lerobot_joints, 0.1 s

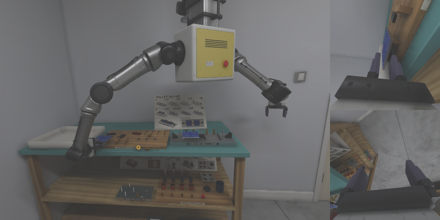R joints -54 0 72 113 51 -90 -11, -119 -560 938, 1 0 -100, -76 -65 -1, 94. L joints 20 64 -113 44 -113 -96 109, 255 609 871, 83 -56 -7, -6 4 -100, 24. Torso joints 660. Base. Camera -714 638 1228, 87 -45 -20, -47 -88 -4
{"right_j1.pos": -53.8, "right_j2.pos": -0.1, "right_j3.pos": 72.1, "right_j4.pos": 113.2, "right_j5.pos": 50.5, "right_j6.pos": -90.1, "right_j7.pos": -11.5, "right_grip.pos": 100, "left_j1.pos": 19.6, "left_j2.pos": 63.7, "left_j3.pos": -113.2, "left_j4.pos": 43.6, "left_j5.pos": -113.1, "left_j6.pos": -96.2, "left_j7.pos": 109.4, "left_grip.pos": 26, "t1.pos": 660.0, "forward.pos": 0.0, "left.pos": 0.0, "turn_left.pos": 0.0}

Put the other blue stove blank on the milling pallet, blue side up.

{"right_j1.pos": -53.9, "right_j2.pos": 0.0, "right_j3.pos": 72.1, "right_j4.pos": 113.1, "right_j5.pos": 50.6, "right_j6.pos": -90.2, "right_j7.pos": -11.5, "right_grip.pos": 100, "left_j1.pos": 21.0, "left_j2.pos": 63.6, "left_j3.pos": -113.1, "left_j4.pos": 45.0, "left_j5.pos": -113.6, "left_j6.pos": -94.6, "left_j7.pos": 108.8, "left_grip.pos": 26, "t1.pos": 660.0, "forward.pos": 0.1, "left.pos": 0.0, "turn_left.pos": 0.0}
